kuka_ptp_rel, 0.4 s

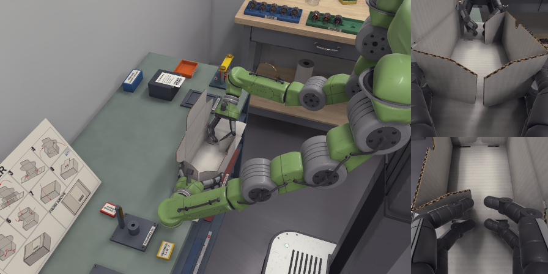R joints 11 -4 47 44 85 -115 30, 517 -93 887, 4 74 -67, 100 -5 0, 12, tips 17 -15 143, 18 14 144, -18 14 144, -18 -14 144. L joints 15 30 16 14 107 -119 6, 527 77 880, -6 -96 -28, -100 6 0, 126, tips 18 74 146, 18 -73 145, -18 -73 146, -18 74 146. Torso joints 789. Base. Camera 252 901 1921, 22 -68 -70, -95 -33 2

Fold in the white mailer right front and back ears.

R: PTP_REL {A1 -1.68, A2 -0.17, A3 -0.04, A4 0.34, A5 -0.74, A6 1.65, A7 0.38}
R: GRIP(24.5)
R: SET_thumb({thumb_x 0.5, thumb_y -11.7, thumb_z 4.6})
R: SET_index({index_x 0.0, index_y 18.1, index_z 6.5})
R: SET_middle({middle_x 0.0, middle_y 17.4, middle_z 6.7})
R: SET_ring({ring_x 0.0, ring_y -17.7, ring_z 5.7})
L: PTP_REL {A1 0.01, A2 0.19, A3 -0.22, A4 -0.05, A5 -0.02, A6 0.02, A7 -0.08}
L: GRIP(115.1)
